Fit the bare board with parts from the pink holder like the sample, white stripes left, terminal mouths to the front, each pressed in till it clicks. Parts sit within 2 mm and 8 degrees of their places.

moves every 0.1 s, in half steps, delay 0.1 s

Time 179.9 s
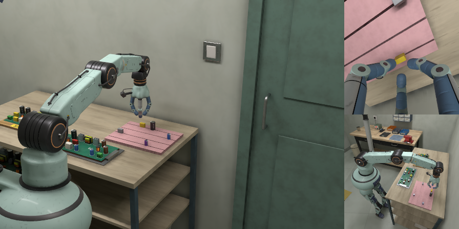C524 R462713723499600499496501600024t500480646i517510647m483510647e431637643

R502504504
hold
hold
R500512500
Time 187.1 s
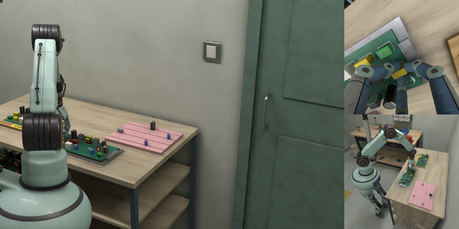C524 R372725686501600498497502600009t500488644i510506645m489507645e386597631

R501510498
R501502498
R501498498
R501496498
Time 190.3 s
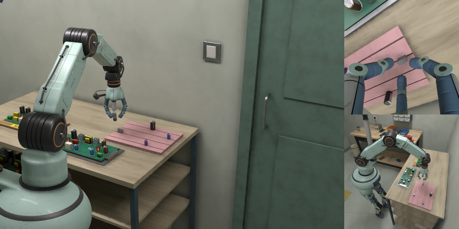C524 R440707705500600498496502600031t500477646i520512646m480512646e421604633

R603500530
R605502529
R599502528
R586504526
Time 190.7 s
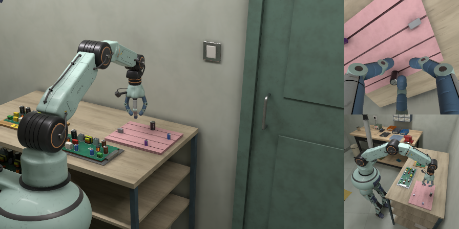C524 R460707711500600498496502600031t500477646i520512646m480512646e429615636

R568506521
R543508514
R523506508
R509502504
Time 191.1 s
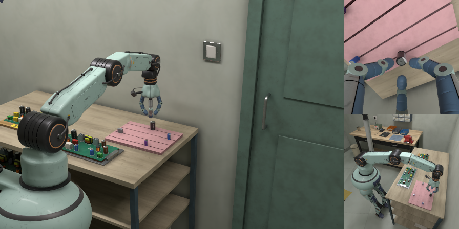C524 R475708716500600498497502600031t500476646i520512646m480512646e437632639

hold
R500500500
hold
hold
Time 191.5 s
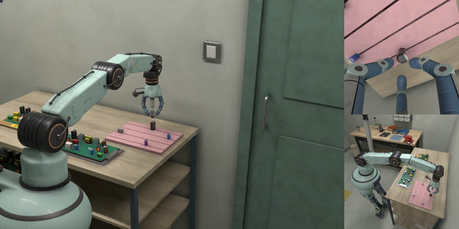C524 R476709716500600498497502600031t500476646i520512646m480512646e438634640

R501512503
R501526503
R500536500
R500536500
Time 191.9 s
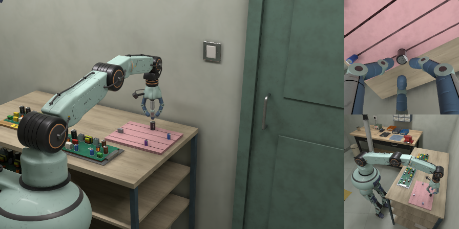C524 R476712716500600498497502600031t500477646i520512646m480512646e438637640

R500534500
R500528500
R502520501
R502512501
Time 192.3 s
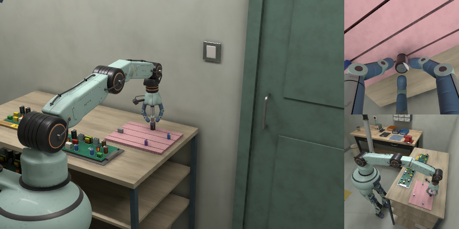C524 R476719716500600498497502600031t500476646i520512646m480512646e438640641

R500506500
hold
hold
R500500500502500501500t500505500i496498500m503498500
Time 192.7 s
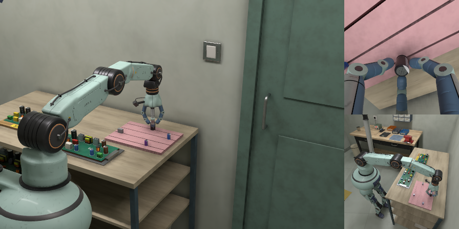C524 R476720716500600498497502600031t500476646i520512646m480512646e438640641

hold
Rt500505500i496498500m503498500
Rt500505500i496498500m503498500
Rt500500501i500499500m503498500
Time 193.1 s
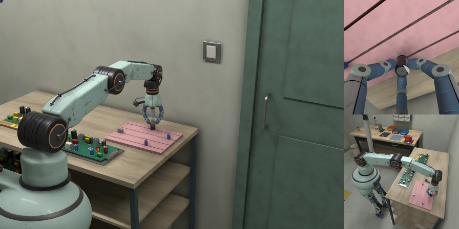C524 R476720716500600499497501600023t500481647i517510647m483510646e438639640

Rt500499500i501500500m504498500
Rt500506497i493495497m506496497
Rt500517492i480488489m517490490
Rt500521489i475486484m521488486
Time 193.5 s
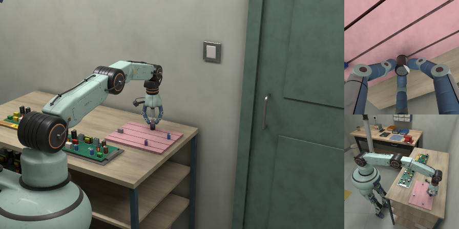C524 R476720716500600499497501600020t500482647i516510647m485509646e438639640

Ri477486485
R500496500
R500486500
R500470500
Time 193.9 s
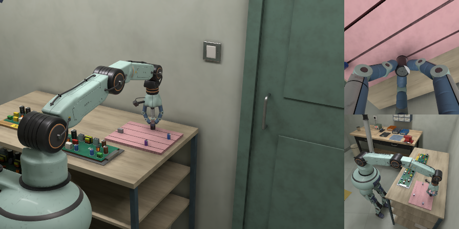C524 R476719716500600499497501600018t500484646i515510646m486509645e438639640

R498446499
R491430499
R461434491
R425448484
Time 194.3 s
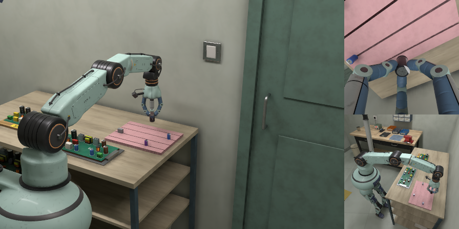C524 R475708716500600499497501600018t500484646i515510646m486509645e437633639

R405466477t500519490i477484484m521488486
R396482476t500522488i474482481m524486483
R393492477t500524486i471481478m527484480
R393496477t500525485i470480476m528484479
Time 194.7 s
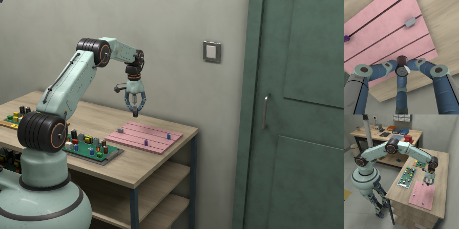C524 R453701711500600500497500600018t500484646i515510646m486508645e427611635

R393498477499502502500
R393500477
R395500478
R395500478
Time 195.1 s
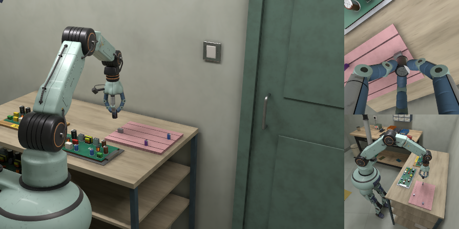C524 R427701705500600499498501600018t500484646i515510646m486508645e413597630

R393500477
R391500476
R396502476
R396504476
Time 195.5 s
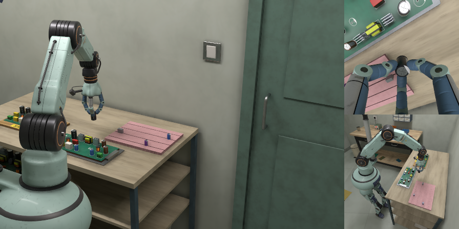C524 R403701700500600499497501600018t500484646i515510646m486508645e402591626

R395508478
R399512479
R417526484
R443538488
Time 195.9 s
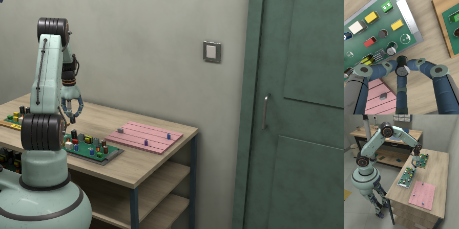C524 R382704695500600499498501600018t500484646i515510646m486508645e392590626

R472540496
R494534498
R501520498
hold
